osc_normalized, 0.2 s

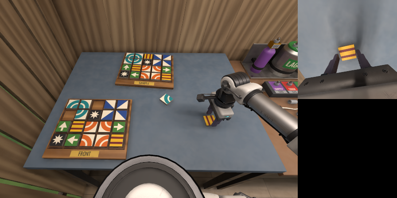R 577 -281 32, 0 -1 -100, 100 9 0, 52. Base. Head 0 52. Camera 245 0 595, 62 0 -79, 0 -100 0

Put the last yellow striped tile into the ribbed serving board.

[0.003, -0.001, -0.013, 0.000, 0.000, 0.000, 0.05, 0.000, 0.000, 0.000, 0.000, 0.000]
